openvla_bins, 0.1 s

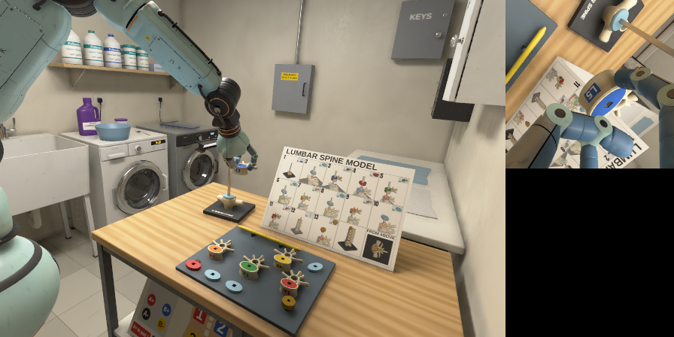R -46 1 825, 10 67 74, 29 -73 62, 50, tips 0 28 102, 32 16 148, -32 17 148. Base. Camera 1314, 6 -95 -30

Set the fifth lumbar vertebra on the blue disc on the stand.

124 112 137 128 127 127 64 128 128 128 128 128 128 128 128 128 128 128 128
